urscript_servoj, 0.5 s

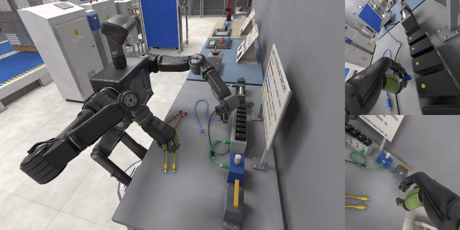R joints 144 87 -115 139 -97 86 -124, 348 -311 245, 0 0 -100, 100 -7 0, 24, tips 16 27 124, 24 66 125, 6 66 125, -10 40 66, -21 39 59. L joints 95 2 -117 57 -84 106 -24, 533 113 59, -3 -1 -100, 27 -96 0, 9, tips 13 -36 123, 24 -58 126, 6 -60 125, -10 -43 56, -22 -41 51. Torso joints 418. Base. Camera 542 -733 749, -28 74 -61, 95 30 -8
servoj([2.5172, 1.5117, -2.0044, 2.4310, -1.6893, 1.5088, -2.1621]) # right
rq_move(190) # right
set_thumb([0.016, 0.027, 0.124]) # right
set_index([0.024, 0.066, 0.125]) # right
set_middle([0.006, 0.066, 0.125]) # right
set_ring([-0.010, 0.040, 0.066]) # right
set_little([-0.021, 0.039, 0.059]) # right
servoj([1.6563, 0.0409, -2.0338, 0.9959, -1.4691, 1.8442, -0.4273]) # left
rq_move(232) # left
set_thumb([0.013, -0.036, 0.123]) # left
set_index([0.024, -0.058, 0.126]) # left
set_middle([0.006, -0.060, 0.125]) # left
set_ring([-0.010, -0.043, 0.056]) # left
set_little([-0.022, -0.041, 0.051]) # left
set_torso([0.418])
set_base([0.000, 0.000, 0.0000])

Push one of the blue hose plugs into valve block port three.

set_thumb([0.015, 0.027, 0.124]) # right
set_middle([0.007, 0.067, 0.125]) # right
servoj([1.6389, 0.0027, -2.0399, 0.8895, -1.4770, 1.8505, -0.4800]) # left
rq_move(255) # left
set_thumb([0.017, -0.055, 0.116]) # left
set_index([0.022, -0.046, 0.121]) # left
set_middle([0.005, -0.050, 0.120]) # left
set_ring([-0.010, -0.042, 0.056]) # left
set_base([0.000, 0.000, 0.0001])
